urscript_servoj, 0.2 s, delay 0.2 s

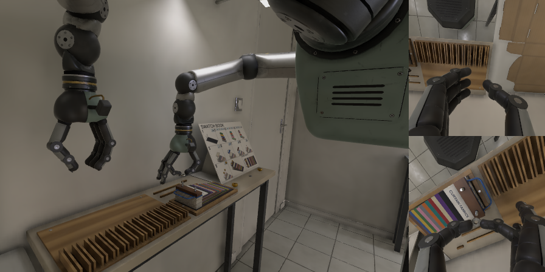R joints 96 6 -111 86 -70 8 103, 516 8 926, -1 0 -100, 39 92 0, 11, tips 0 -16 129, 23 78 145, 0 13 131, -23 78 145. L joints 124 55 -128 112 -75 15 53, 485 334 1040, -1 0 -100, -1 100 0, 21, tips 0 20 144, 23 -19 147, 0 -19 147, -23 -18 146. Torso joints 792. Base. Camera 28 496 1166, 63 -77 -14, -77 -64 5
servoj([1.6704, 0.1064, -1.9398, 1.5012, -1.2198, 0.1329, 1.8003]) # right
rq_move(232) # right
set_thumb([0.000, -0.016, 0.129]) # right
set_index([0.023, 0.078, 0.145]) # right
set_middle([0.000, 0.013, 0.131]) # right
set_ring([-0.023, 0.078, 0.145]) # right
servoj([2.1690, 0.9596, -2.2334, 1.9513, -1.3051, 0.2532, 0.9257]) # left
rq_move(212) # left
set_thumb([0.000, 0.020, 0.144]) # left
set_index([0.023, -0.019, 0.147]) # left
set_middle([0.000, -0.019, 0.147]) # left
set_ring([-0.023, -0.018, 0.146]) # left
set_torso([0.792])
set_base([0.000, 0.000, 0.0000])

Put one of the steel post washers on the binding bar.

servoj([1.6428, 0.0993, -1.9566, 1.4839, -1.1983, 0.1097, 1.7921]) # right
rq_move(255) # right
set_thumb([0.000, -0.009, 0.125]) # right
set_middle([0.000, 0.002, 0.125]) # right
set_ring([-0.023, 0.077, 0.145]) # right
servoj([2.1488, 0.9606, -2.2366, 1.9500, -1.2903, 0.2362, 0.9263]) # left
rq_move(211) # left
set_torso([0.801])
set_base([0.000, 0.000, 0.0002])
